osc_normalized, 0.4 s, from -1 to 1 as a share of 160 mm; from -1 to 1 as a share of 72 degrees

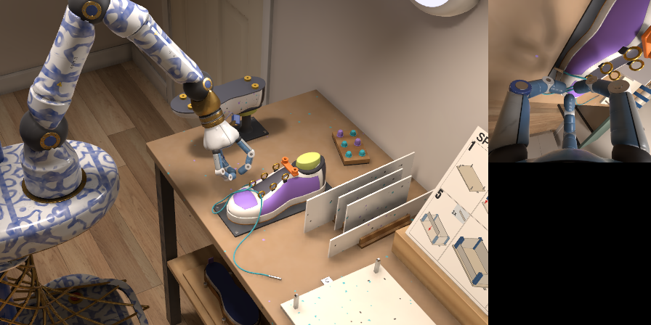R 478 -190 81, 21 -44 -87, 12 -87 47, 13, tips 0 -14 133, 13 8 133, -13 7 132. Base. Camera -128 -1460 1313, 34 69 -65, 90 -43 2

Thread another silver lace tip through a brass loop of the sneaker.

[0.063, 0.013, 0.003, -0.038, -0.023, -0.027, 0.80, 0.000, 0.000, 0.000, 0.000, 0.000, 0.000, 0.000, 0.000, 0.000, 0.000, 0.000, 0.000]
